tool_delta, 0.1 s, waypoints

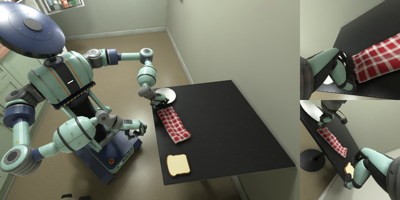R -93 675 351, 24 93 -29, 93 -14 34, 18, tips 17 24 107, 17 70 108, 6 44 75, -10 40 66. L 38 789 635, 0 100 -1, -86 0 -50, 27, tips 16 -18 106, 16 -76 107, 6 -44 74, -10 -41 66. Camera 826, -4 75 66, 100 5 0

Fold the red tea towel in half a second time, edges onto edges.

R501501500500499500501t500500501i499501500m500500500r500500499 L502498500502500512494t500496500i500505500m500500500r500500500
